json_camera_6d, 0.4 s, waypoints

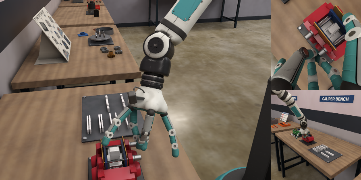R 10 139 632, -20 98 1, -18 -4 98, 1, tips 0 -3 145, 89 -29 145, -7 6 142, -10 -9 146, -89 -29 145. Base. Camera 499, -1 -89 -45
{"arm": {"position": [0.010, 0.139, 0.632], "rotation": [-0.962, -0.199, -0.188, -0.183, -0.043, 0.982], "gripper": 0.001, "thumb": [0.000, -0.003, 0.145], "index": [0.089, -0.029, 0.145], "middle": [-0.007, 0.006, 0.142], "ring": [-0.010, -0.009, 0.146], "little": [-0.089, -0.029, 0.145]}, "base": [0.000, 0.000, 0.000]}

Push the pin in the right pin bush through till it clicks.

{"arm": {"position": [0.030, 0.128, 0.632], "rotation": [-0.962, -0.203, -0.184, -0.179, -0.041, 0.983], "gripper": 0.029, "thumb": [0.000, 0.021, 0.124], "index": [0.089, -0.029, 0.145], "middle": [-0.012, -0.012, 0.129], "ring": [0.013, -0.022, 0.130], "little": [-0.089, -0.030, 0.145]}, "base": [0.000, 0.000, 0.000]}
